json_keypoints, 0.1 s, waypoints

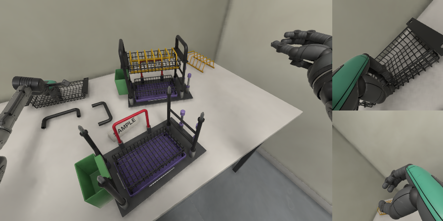R 536 -293 362, 88 48 -6, 48 -86 17, 25, tips 15 27 124, 23 67 125, 6 67 125, -10 40 66, -22 39 59. L 703 540 39, 14 21 -97, -92 -35 -21, 0, tips 15 -39 124, 24 -52 125, 5 -53 125, -10 -40 61, -21 -39 55. Base. Head 0 34. Camera 167 0 486, 71 0 -71, 0 -100 0
{"right": {"points": [431.1, -350.2, 368.8, 525.6, -273.5, 358.3, 547.3, -312.6, 366.0], "thumb": [14.9, 26.7, 124.0], "index": [23.4, 67.0, 125.0], "middle": [6.5, 67.1, 125.2], "ring": [-9.7, 39.9, 65.8], "little": [-21.6, 38.9, 59.4]}, "left": {"points": [686.7, 514.7, 155.5, 694.0, 536.8, 37.3, 712.3, 543.7, 41.4], "thumb": [14.7, -38.7, 123.5], "index": [23.8, -51.9, 125.4], "middle": [5.1, -53.1, 124.7], "ring": [-9.8, -39.9, 61.3], "little": [-20.7, -39.4, 55.3]}, "base": [0.0, 0.0, 0.000], "head": [0.000, 0.601]}

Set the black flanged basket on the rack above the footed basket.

{"right": {"points": [430.9, -350.2, 369.3, 525.6, -274.0, 358.1, 547.2, -313.2, 365.8], "thumb": [15.0, 26.9, 124.0], "index": [23.3, 66.3, 125.0], "middle": [6.5, 66.9, 125.2], "ring": [-9.7, 40.0, 65.7], "little": [-21.0, 39.0, 58.2]}, "left": {"points": [687.6, 513.8, 156.9, 694.2, 536.9, 38.9, 712.6, 543.6, 43.0], "thumb": [17.0, -57.8, 115.6], "index": [21.1, -41.5, 121.1], "middle": [5.0, -44.8, 120.6], "ring": [-9.8, -40.4, 57.7], "little": [-20.9, -39.9, 53.0]}, "base": [0.0, -0.2, -0.001], "head": [-0.013, 0.601]}
